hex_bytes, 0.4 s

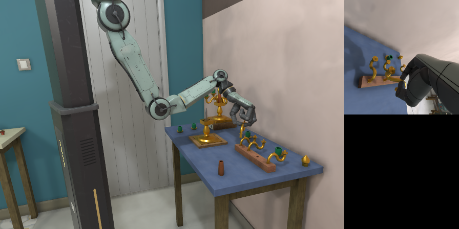R 315 325 972, -14 94 -32, 91 -1 -41, 0, tips 22 43 128, 25 65 131, 8 54 76, -14 52 68. Base. Camera 470, -1 25 97, 100 5 0

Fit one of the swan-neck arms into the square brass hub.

88D5D96F363F7F834CFEA800800800800800800800800800800800800800800800
